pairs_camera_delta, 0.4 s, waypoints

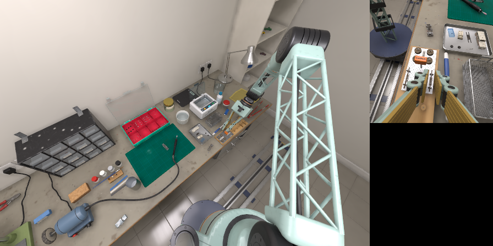R 338 46 1120, -45 76 46, -64 -64 43, 15. Base. Camera 1758, 0 -56 -83

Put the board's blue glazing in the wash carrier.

position x=+14 y=-22 z=-15
